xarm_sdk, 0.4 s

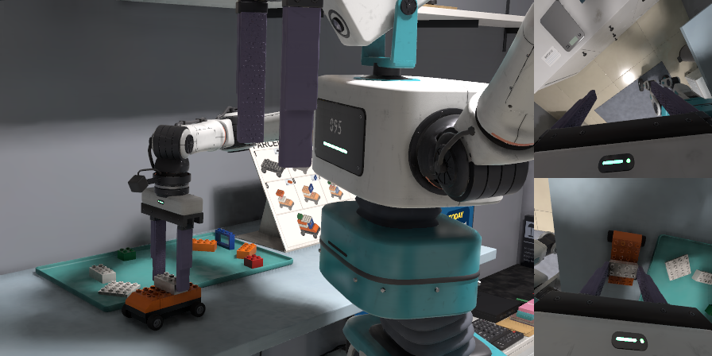R 360 -273 70, 1 -1 -100, 49 -87 1, 62. L 371 427 427, 0 0 -100, 0 -100 0, 128. Base. Camera 537 1010 507, -27 -95 -18, -96 27 2
right.set_servo_cartesian([360.3, -272.8, 70.4, 179.3, -0.4, 29.1])
right.set_gripper_position(415)
left.set_servo_cartesian([371.2, 427.2, 427.4, 179.9, -0.1, 0.1])
left.set_gripper_position(850)
base.move(0.0, 0.0, 0.0)

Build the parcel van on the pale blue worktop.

right.set_servo_cartesian([361.8, -272.5, 70.3, 179.7, -0.2, 29.1])
right.set_gripper_position(348)
left.set_servo_cartesian([372.1, 426.9, 428.1, 180.0, -0.1, 0.1])
